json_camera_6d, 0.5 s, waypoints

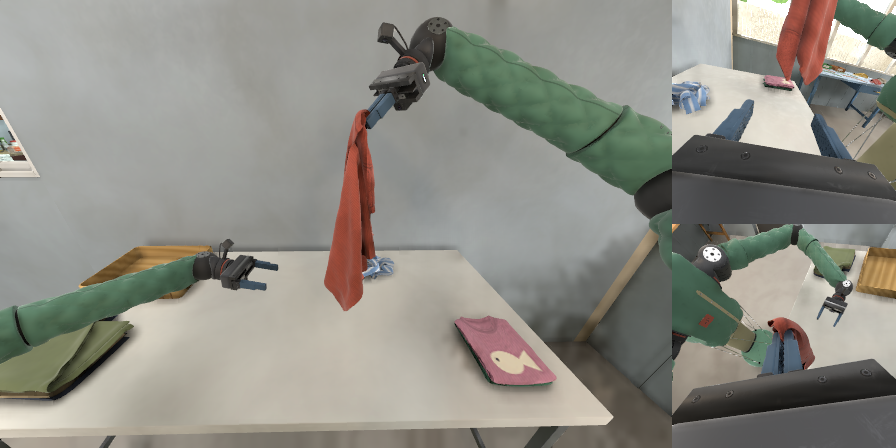R 66 -206 448, -63 77 -7, -53 -37 77, 3. L -205 159 681, 99 14 -9, -14 43 -89, 81. Base. Head 0 25. Camera 1458, 0 -90 -43
{"right": {"position": [0.066, -0.206, 0.448], "rotation": [-0.568, -0.517, -0.640, -0.530, -0.365, 0.765], "gripper": 0.003}, "left": {"position": [-0.205, 0.159, 0.681], "rotation": [0.086, -0.894, -0.441, -0.140, 0.427, -0.893], "gripper": 0.081}, "base": [0.000, 0.000, 0.000], "head": [0.001, 0.438]}

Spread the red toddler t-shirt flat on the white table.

{"right": {"position": [0.066, -0.206, 0.448], "rotation": [-0.567, -0.518, -0.641, -0.532, -0.364, 0.764], "gripper": 0.001}, "left": {"position": [-0.190, 0.159, 0.681], "rotation": [0.076, -0.894, -0.441, -0.149, 0.427, -0.892], "gripper": 0.074}, "base": [0.000, 0.000, 0.000], "head": [0.001, 0.438]}
